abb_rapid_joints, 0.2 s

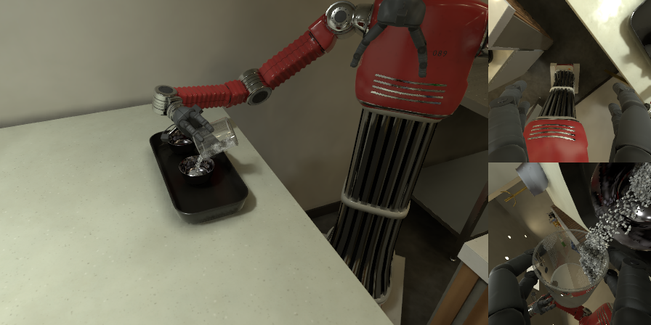R joints 27 42 18 59 109 -98 128, 531 -469 1116, 44 88 -16, -50 9 -86, 70, tips 19 -43 146, 18 44 146, -18 48 146, -18 -45 146. L joints 127 5 -93 85 -54 93 -10, 394 -71 1350, 0 0 -100, 0 -100 0, 126, tips 18 74 147, 18 -74 147, -18 -74 147, -18 74 147. Torso joints 573. Camera 1278 -66 1652, -75 -31 -58, -38 92 1
T_ROB_R: MoveAbsJ [26.6,42.2,18.0,59.3,108.6,-98.3,128.5], vmax, fine, tool0;
T_ROB_R: g_MoveTo 70.2;
T_ROB_R: Set_thumb [18.5,-42.6,145.9];
T_ROB_R: Set_index [18.4,43.6,146.5];
T_ROB_R: Set_middle [-18.4,48.0,146.3];
T_ROB_R: Set_ring [-18.4,-45.1,146.2];
T_ROB_L: MoveAbsJ [126.6,5.4,-93.0,85.3,-54.3,93.5,-9.9], vmax, fine, tool0;
T_ROB_L: g_MoveTo 126.1;
T_ROB_L: Set_thumb [18.4,74.0,146.6];
T_ROB_L: Set_index [18.4,-74.1,146.5];
T_ROB_L: Set_middle [-18.4,-74.1,146.5];
T_ROB_L: Set_ring [-18.4,74.1,146.5];
Set_torso [573.0];

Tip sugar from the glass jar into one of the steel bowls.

T_ROB_R: MoveAbsJ [23.3,42.4,19.0,65.7,106.4,-95.9,125.0], vmax, fine, tool0;
T_ROB_R: g_MoveTo 55.3;
T_ROB_R: Set_thumb [18.4,-15.4,140.3];
T_ROB_R: Set_index [18.4,1.4,134.5];
T_ROB_R: Set_middle [-18.4,4.7,136.3];
T_ROB_R: Set_ring [-18.4,-3.6,135.4];
T_ROB_L: MoveAbsJ [126.6,5.5,-93.0,85.3,-54.3,93.4,-9.9], vmax, fine, tool0;
